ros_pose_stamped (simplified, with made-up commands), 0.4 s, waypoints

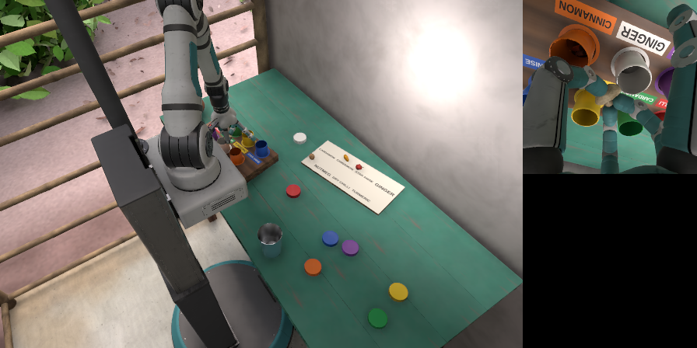R 288 326 115, 1 -1 -100, 39 92 0, 16, tips 0 -18 132, 90 -29 145, 7 9 132, -10 14 132, -100 -32 140. Base. Camera -66 -694 1123, 28 59 -76, 86 -51 -9
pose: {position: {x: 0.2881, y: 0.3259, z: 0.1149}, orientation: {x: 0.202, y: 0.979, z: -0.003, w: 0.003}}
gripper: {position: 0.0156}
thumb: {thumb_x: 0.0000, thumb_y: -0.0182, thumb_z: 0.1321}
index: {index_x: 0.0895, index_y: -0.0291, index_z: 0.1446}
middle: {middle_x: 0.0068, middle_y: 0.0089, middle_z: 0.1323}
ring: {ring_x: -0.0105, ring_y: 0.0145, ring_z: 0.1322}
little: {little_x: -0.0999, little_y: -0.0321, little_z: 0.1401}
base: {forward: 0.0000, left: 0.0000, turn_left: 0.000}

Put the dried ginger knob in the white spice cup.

pose: {position: {x: 0.2696, y: 0.3541, z: 0.1144}, orientation: {x: 0.196, y: 0.981, z: 0.000, w: -0.002}}
gripper: {position: 0.0010}
thumb: {thumb_x: 0.0000, thumb_y: -0.0148, thumb_z: 0.1297}
index: {index_x: 0.0890, index_y: -0.0291, index_z: 0.1456}
middle: {middle_x: 0.0048, middle_y: 0.0051, middle_z: 0.1293}
ring: {ring_x: -0.0096, ring_y: 0.0123, ring_z: 0.1310}
little: {little_x: -0.1008, little_y: -0.0329, little_z: 0.1398}
base: {forward: -0.0001, left: 0.0002, turn_left: 0.000}
